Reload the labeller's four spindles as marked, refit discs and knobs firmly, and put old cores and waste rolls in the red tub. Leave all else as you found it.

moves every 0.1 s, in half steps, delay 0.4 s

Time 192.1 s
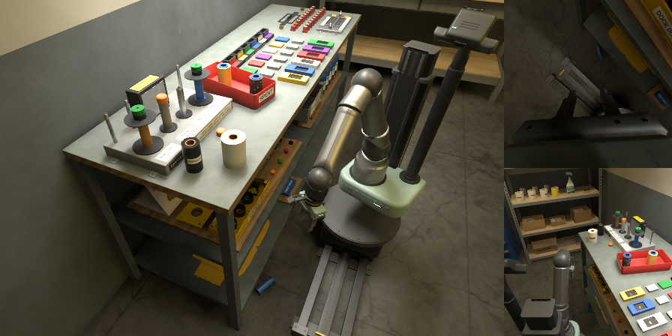C542 R544747441488599498456496590045e590631499

R495608517498492511500
R495608517498492511500
R496608519500492511500
R498606517500492511500
R495606517499494513500
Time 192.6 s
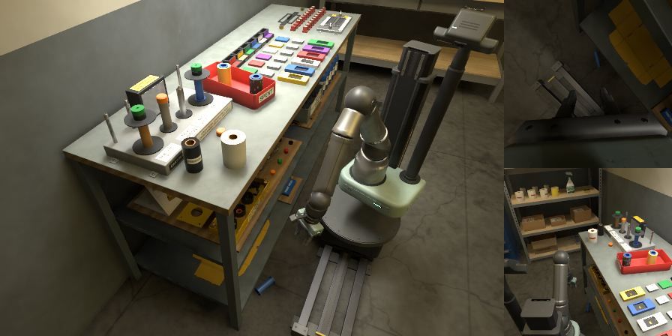C542 R542780446476597495450492586045e584641482

R492606517498494514500e573640368
R486604517498492514500e563650392
R484604517499492513500
R479606516499492513500
R475608518499492513500
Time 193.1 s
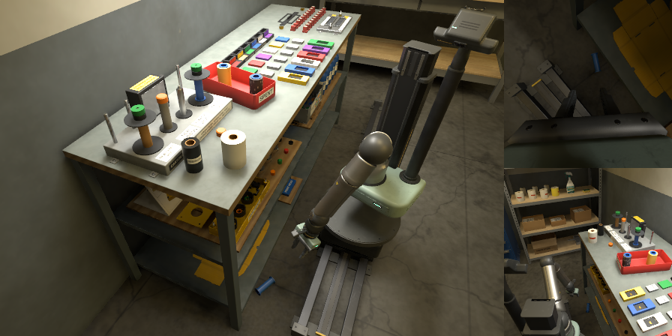C542 R542807451468594493445487583045e597669446

R471606516499492513500e521648475
R466604515499494513500
R464602515499494513500
R459600517498492511500e505634515
R458594515498492511500
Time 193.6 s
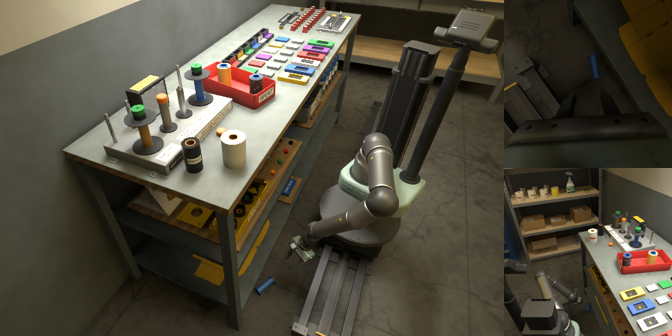C542 R534839456457590489440481578045e605710432

R464584512499494513500
R473560508499494513500
R483536506498492511500e510556518
R492516503e505526510
R499506501500500503500e500506503
